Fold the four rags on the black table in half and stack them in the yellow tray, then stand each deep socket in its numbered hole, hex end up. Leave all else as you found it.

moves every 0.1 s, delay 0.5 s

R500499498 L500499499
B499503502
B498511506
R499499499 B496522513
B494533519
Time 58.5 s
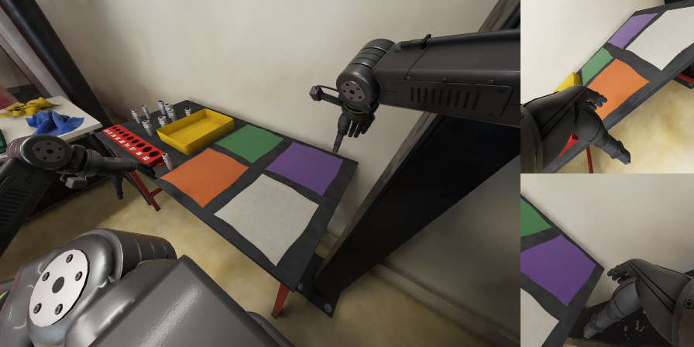C544 R552563347500600500559500581080t513490603i518589604m503590605r489590602l476588586e572510259 L408595336500600500441500419081t513510603i518411604m503411605r489410602l476412586e388577249 E536544

B492542525
B490550529
B488556533
B488559535
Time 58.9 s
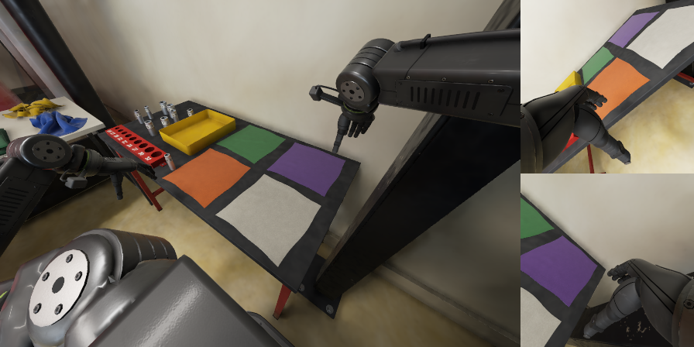C544 R552563347500600500559500581080t513490603i518589604m503590605r489590602l476588586e571510260 L407595336500600500441500419081t513510603i518411604m503411605r489410602l476412586e387577250 E536544

B488560536
B488559535
B488556533
B490550530
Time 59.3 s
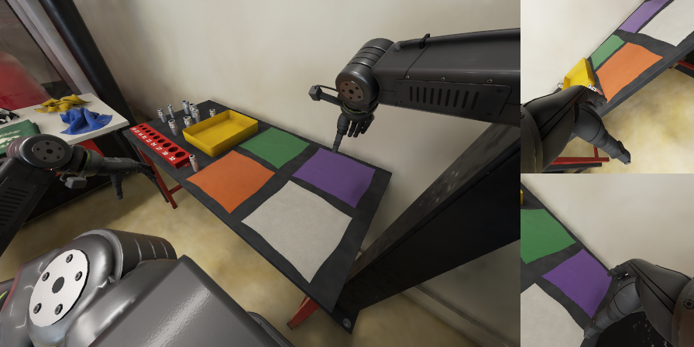C544 R552563347500600500559500581080t513490603i518589604m503590605r489590602l476588586e574510257 L408595336500600500441500419081t513510603i518411604m503411605r489410602l476412586e390577249 E536544

B491543525
B493534520
B496523513
B498512507
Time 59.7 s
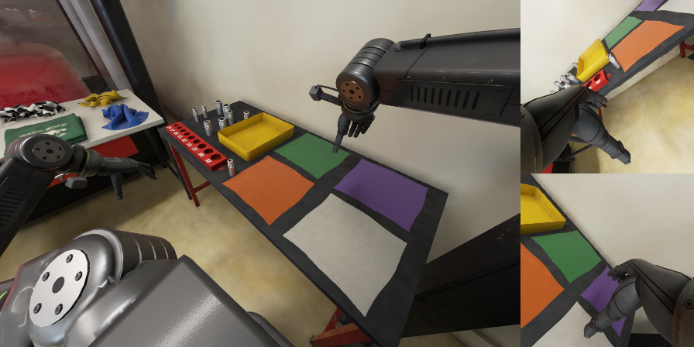C544 R552563347500600499559500581080t513490603i518589604m503590605r489590602l476588586e575510257 L408595335500600500441500419081t513510603i518411604m503411605r489410602l476412586e391577249 E536544

R503500498
hold
hold
hold
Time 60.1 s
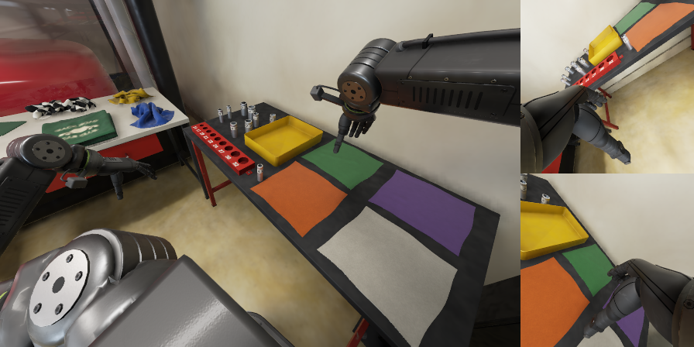C544 R553563346501600500559500581080t513490603i518589604m503590605r489590602l476588586e575510257 L409595335500600500441500419081t513510603i518411604m503411605r489410602l476412586e390577249 E536544

R501502497500498499500
R507504494500496499500r500499500l500499501e513504496
R514507489500492498500t500506502i500497501m500498500e521504492
R518510486500489498500t500502501i500498501r500498500e526504488
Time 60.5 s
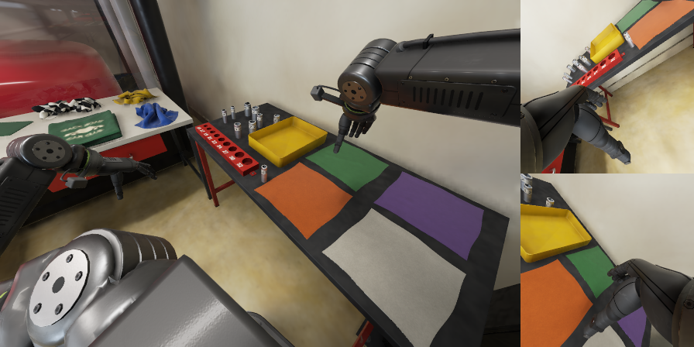C544 R553563347500600500559500581080t513490603i518589604m503590605r489590602l476588586e572510259 L408595336500600500441500419081t513510603i518411604m503411605r489410602l476412586e387577249 E536544

R522514483500485497500t500507502i500496501m500498500r500498500l500499501e530503483
R525517481500483497500t500516503i500491503m500494501r500497500l500498501e533504480
R528519479500481496500t500501500i500499500m500499500e536505477
R530520478500481496500t500507501i500498500m500497500r500497500l500498501e536507476
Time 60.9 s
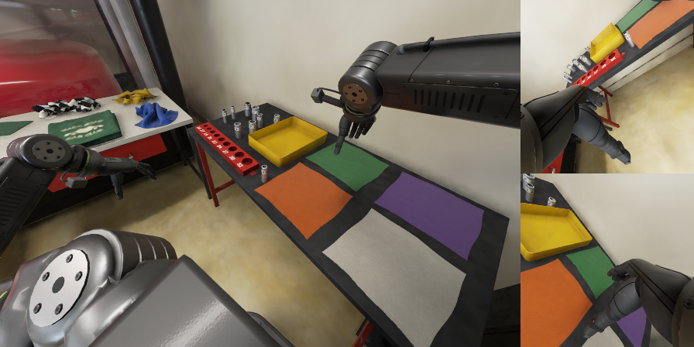C544 R554563346501600500557500582080t513490603i518589604m503590605r489589602l476587586e573510259 L408595336500600500441500419081t513510603i518411604m503411605r489410602l476412586e388577249 E536544

R531520477500481496500t500493498i500504498e535509475
R530520477500480496500t500501500i500499500m500499500r500497500l500499500e534511474
R530520477500480496500t500513500i500493501m500496500e532513474
R530520478500480496500t500500499i500497500r500497500l500499500
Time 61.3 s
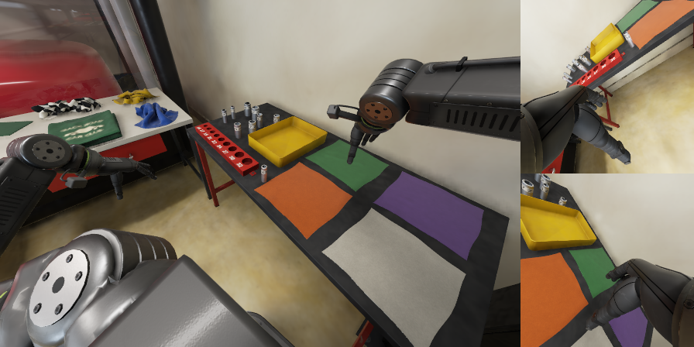C544 R559567342504600500545498589074t513497605i518583606m503587605r490587602l476586587e582511254 L408595336500600500441500419081t513510603i518411604m503411605r489410602l476412586e388577249 E536544

R530520478500480496500t500504500i500497500m500498500
R530521478500481496500t500492499i500503499m500499500r500498500l499501500
R530520477500481496500t500501500i500501500m500499500r500498500
R530520477500481496500t501511500i500495501m500496500r500496500l499500500
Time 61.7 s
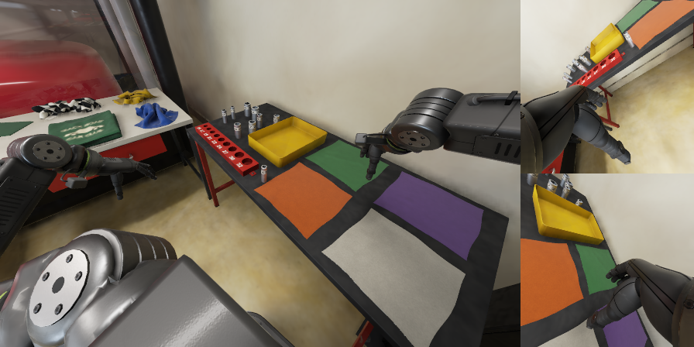C544 R570575335509600502523496597071t513499605i518582606m503584605r490583602l477581589e593514246 L408595336500600500441500419081t513510603i518411604m503411605r489410602l476412586e388577249 E536544

R530520477500480496500t500500499i500498500r500497500e522517472
R530520478500480496500t500505500i500496500r500496500l500498501
R530521477500480496500t500495499i500504499m500498500r500498500
R530521477500481496500t500499499i500499499m500496500r500497500l500498501
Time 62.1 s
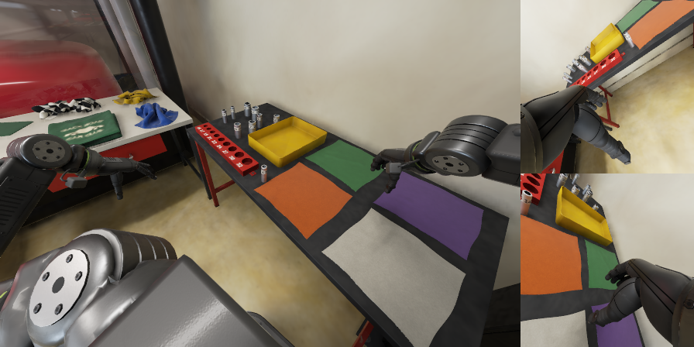C544 R578580329512599504504496600064t513503605i518578606m503581605r490581602l477578590e603519238 L408595336500600500441500419081t513510603i518411604m503411605r489410602l476412586e388577249 E536544

R531520477500481496500i500498499
R531520478500480496500t500501500m500496500r500497500l500497501
R530520478500480495500t500503500i500499500m500499500
R530520478500480495500t500511500i500496501m500497500r500497500l501497500
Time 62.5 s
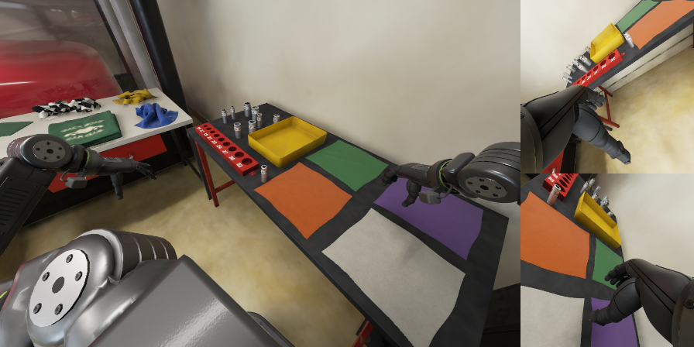C544 R588587322516598507480496598057t513507605i518576606m503577605r490577602l476578591e610525229 L408595336500600500441500419081t513510603i518411604m503411605r489410602l476412586e388577250 E536544

R528518479500482496500t500503500i500497500m500499500
R524516481500484497500t500509500i500493500m500496500l500499500
R519513485501487497500t500496500i500499500m500499500e504513489
R514510489500490498500e503510491
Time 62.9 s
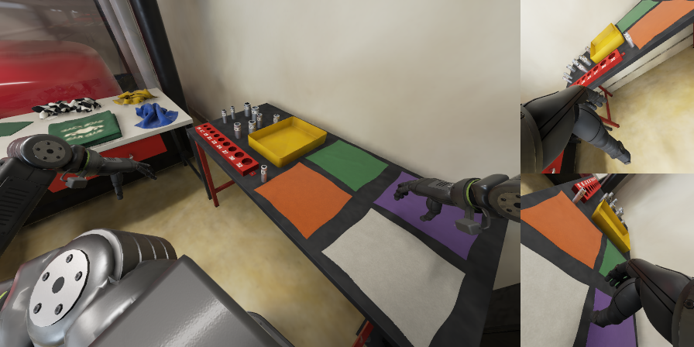C544 R597593316518598510462497592056t513505604i518574605m503574605r490574602l476576591e616532221 L408595336500600500441500419081t513510603i518411604m503411605r489410602l476412586e387577250 E536544

R510506493500494498500i500502500e501504496
Re501504498
hold
hold
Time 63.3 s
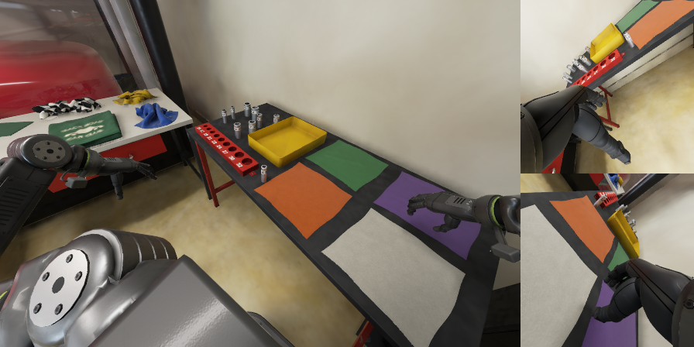C544 R606600310520597515442499582043t513513605i518569605m503570606r490572602l477573592e619540214 L408595336500600500441500419081t513510603i518411604m503411605r489410602l476412586e387577250 E536544

hold
hold
hold
hold
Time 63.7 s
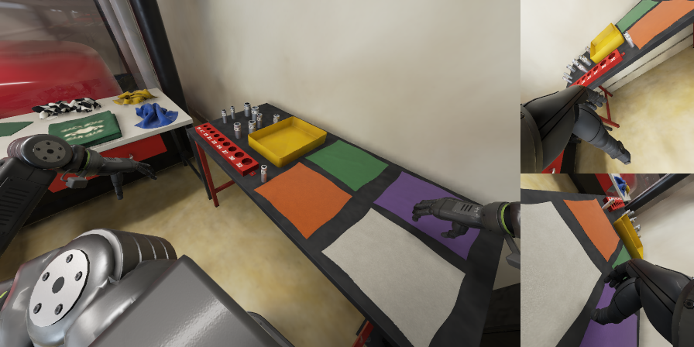C544 R609602308520597516437500578049t513508604i518571606m503571605r490571602l477573592e620543212 L408595336500600500441500419081t513510603i518411604m503411605r489410602l476412586e387577250 E536544

R499498498
hold
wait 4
L503501500500501499500
L508504501501502498500
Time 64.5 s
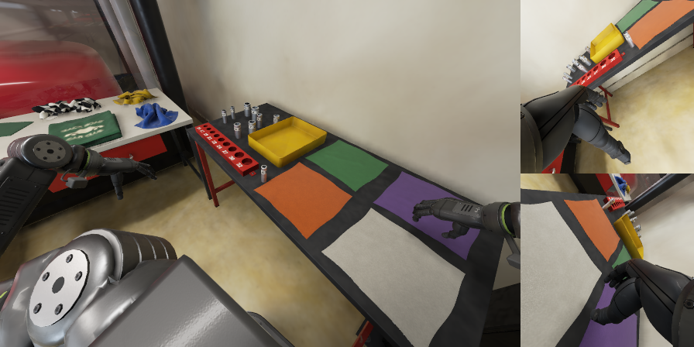C544 R609602308521597516437501578049t513508604i518571605m503571605r490571602l477573592e620543212 L408595336500600500441500419081t513510603i518411604m503411605r489410602l476412586e387577250 E536544

L514507504501503496500e503513506
L522511506502504493500e506520510
L530513510502506491500e508527515
L540515512503508489500e510530518
L549514514504510487500e513533523
L559512516505512486500e517537527
L569508517506515484500e521539533
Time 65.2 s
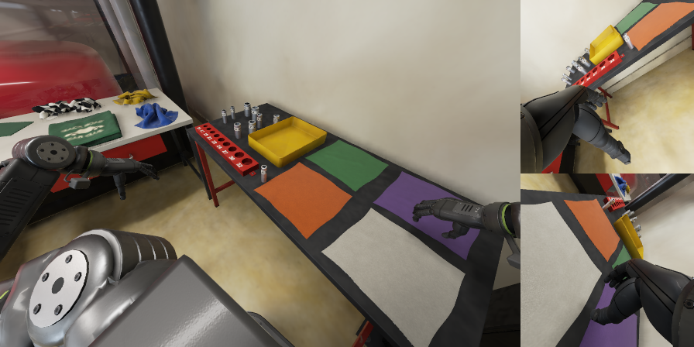C544 R609602308520597516437501578049t513508604i518571605m503571605r490571602l477573592e620543212 L410596336502600500440501420081t513510603i518411604m503411605r489410602l476412586e388578250 E536544

L578503518508517483500e525540539
L587496517509519483500e529539544
L595488515511521483500e534537550
L601477511513524483500e538533555
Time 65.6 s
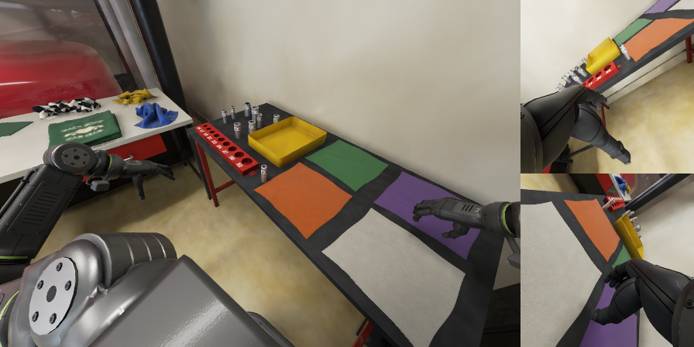C544 R609601308521597516437501578049t513508604i518571605m503571605r490571602l477573592e620543212 L421601340512599502435510425081t513510603i518411604m503411605r489410602l476412586e390587255 E536544

L605467505515526483500e543528560
L606457498517527484500e546521564
L606448489519528485500e549513566
L603442480521528487500e551504567
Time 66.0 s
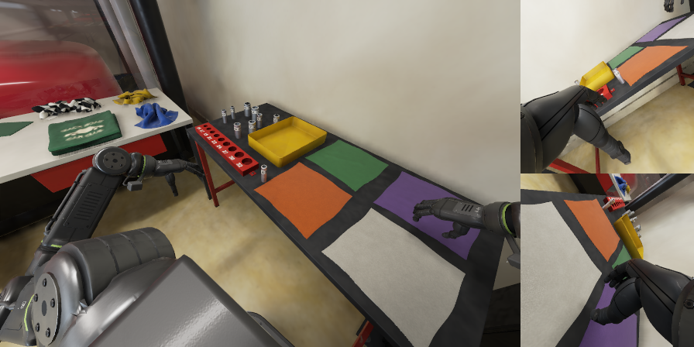C544 R609601307521597516437501578049t513508604i518571605m503571605r490571602l477573592e620543212 L444603346529595505426526438081t513510603i518411604m503410605r489410602l476412586e397599266 E536544

L599439470521529488500e553496567
L596441460520529489500e556489565
L595449451516530490500e560484561
L593460443511530492500e564481554
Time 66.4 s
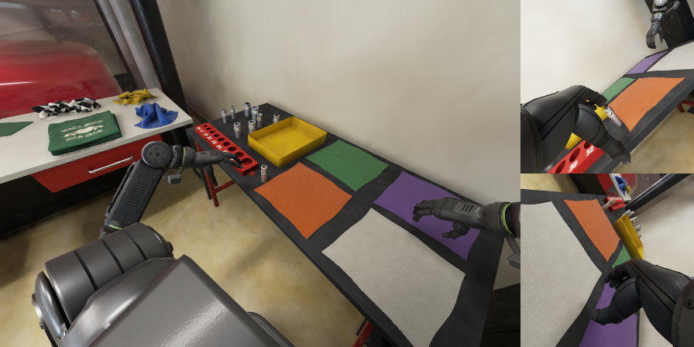C544 R609601307521597516437501578049t513508604i518571605m503571605r490571602l477573592e620543211 L477594349547588508419547464081t513510603i518411604m503410605r489410602l476412586e409608285 E536544

L591472436506529495500e567478547
L587482430503528499500e567475540
L581491425503527503500e567471534
L572500422504526507500e564466530
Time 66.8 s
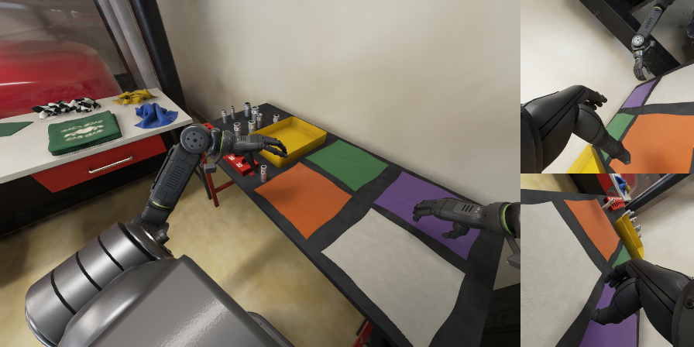C544 R609602307521597516437501578049t513508604i518571605m503571605r490571602l477573592e620543211 L509577342560580509420560501081t513510603i518411604m503410605r489410602l476412586e425607306 E536544

L563508422506524510500e561462525
L553516425509521511500e556458521
L543523431512518513500e552454517
L533529439514516514500e545453514
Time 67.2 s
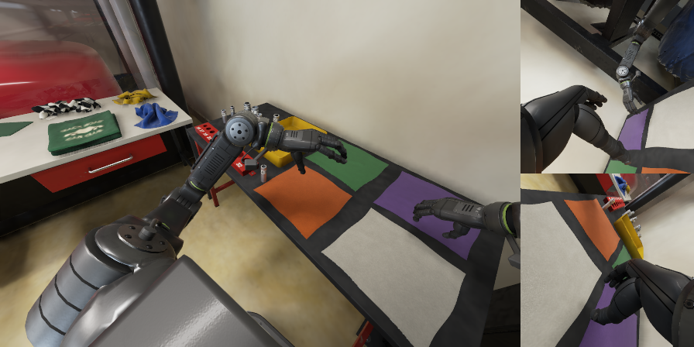C544 R609601307521597516437501578049t513508604i518571605m503571605r490571602l477573592e620543211 L538566324565576496428563530081t513510603i518411604m503410605r489410602l476412586e444601322 E536544

L525534449515513514500e540452510
L518538460516510514500e536453506
L513539470516508513500e530455504
L508539480516506512500e525457502
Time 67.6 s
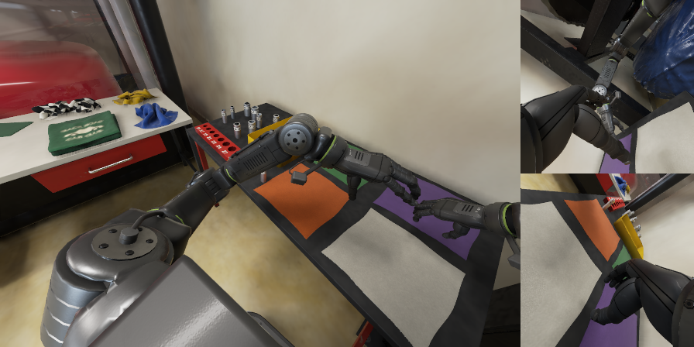C544 R609602307520597516437501578049t513508604i518571605m503571605r490571602l477573592e620543211 L557567303556581485433555549081t513510603i518411604m503410605r489410602l476412586e464589331 E536544

L504536489516504511500e521462500
L502532495515502510500e516465500
L500527500513501508500e514471498
L499522503511501507500e511474498
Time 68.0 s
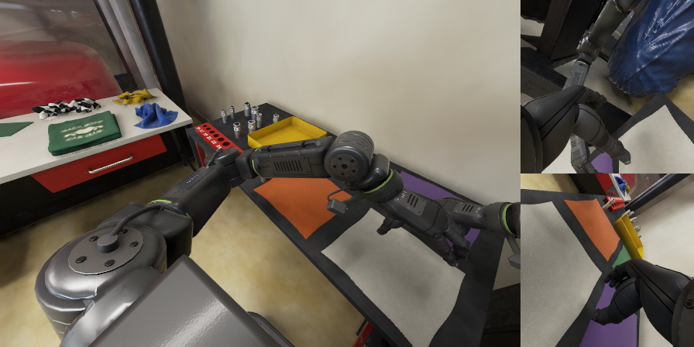C544 R609602307520597516437500578049t513508604i518571605m503571605r490571602l477573592e619543211 L568578283539592491436534569081t513510603i518411604m503410605r489410602l476412586e477575335 E536544

L498516504508500505500e509481497
L498511503506500503500e506488498
Le503493499
hold
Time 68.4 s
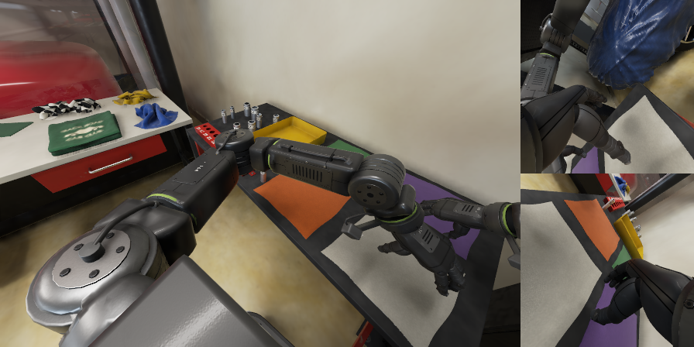C544 R609602307520597516437500578049t513508604i518571605m503571605r490571602l477573592e619543211 L570589279528596503437516576081t513510603i518411604m503410605r489410602l476412586e484562335 E536544

L499500500
hold
hold
hold
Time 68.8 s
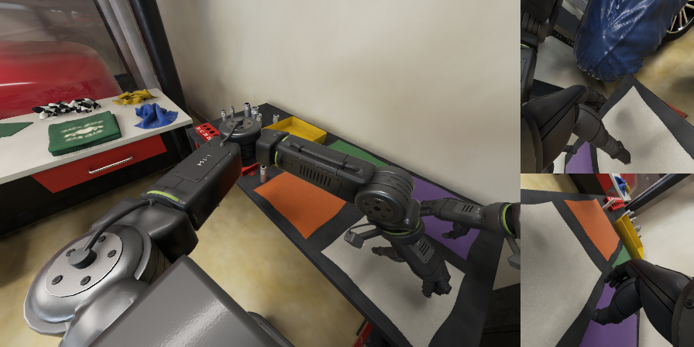C544 R609602307520597516437500578049t513508604i518571605m503571605r490571602l477573592e619543211 L570597280521597515437501578081t513510603i518411604m503410605r489410602l476412586e487555335 E536544

hold
L498499500
L497499500
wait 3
R499502500 L499502499t500499500i500501500m500501500r500501500l500501500
R499504500 L499505499t500498501i500502501m500503500r500503500l500502501
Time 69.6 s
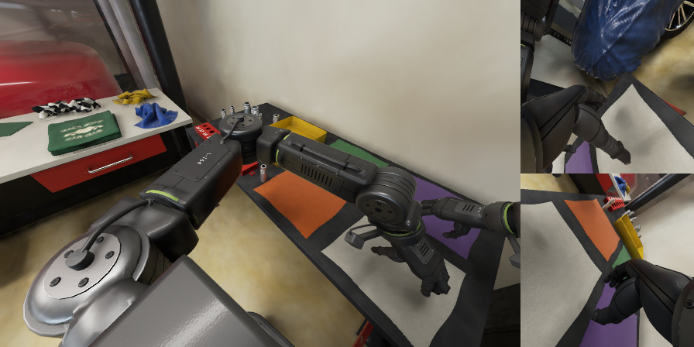C544 R609601307520597516437500578049t513508604i518571605m503571605r490571602l477573592e619543211 L570597280520597516437500578081t513510603i518411604m503410605r489410602l476412586e487554335 E536544

R499508500501501500500 L498510499499501500500t500495502i500503501m500502500
R499512500 L498515499i500505501m500502500r500502500
R499516500501502501500 L498520500499502499500t500494501i500503501r500504500l500503502
R500518500501502501500e500505504 L498523499499502499500t500486502i500506501m500503500r500506500l500504502
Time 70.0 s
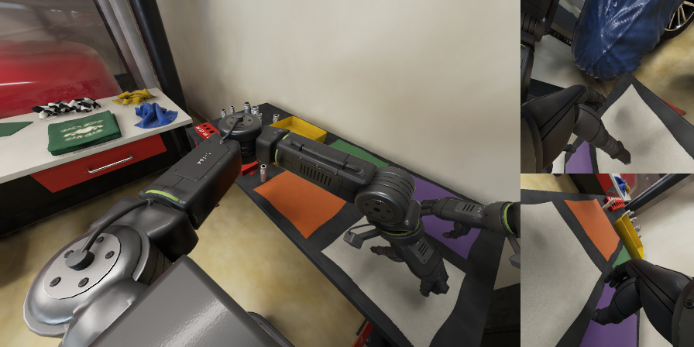C544 R609601307520597516437500578049t513508604i518571605m503571605r490571602l477573592e619543211 L570596280520597516437500578081t513510603i518411604m503410605r489410602l476412586e487554335 E536544

R500520500501502501500 L498525499499502499500t500497500i500504500m500505500r500504500l500501501
R500521500502502501500 L498525499499502499500t500499499i500503499m500505500r500505500l500502501
R499521500502502501500 L498526499499502499500t500502499i500501499m500505500r500505500
R499521500502502501500 L498526499499502499500t500499499i500503499m500505500r500505500l501504502
